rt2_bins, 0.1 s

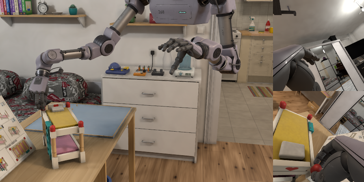R 607 -377 208, -2 -3 -100, 83 56 -3, 15, tips 15 33 124, 22 63 125, 5 63 125, -12 43 56, -28 40 51. L 476 233 478, 80 -27 -54, -56 -1 -83, 96, tips 15 12 123, 26 -105 124, 5 -106 125, -16 -106 122, -40 -102 103. Base. Camera 1386 816 679, -75 -60 -28, -62 78 0

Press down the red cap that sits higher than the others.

0 128 128 128 128 128 128 254 128 128 128 128 128 128 128 128 128 128 128 128 128 128 128 128 128 128 128 128 128 0 128 128 128 128 128 128 128 128 128 128 128 128 128 128 128 128 128 128
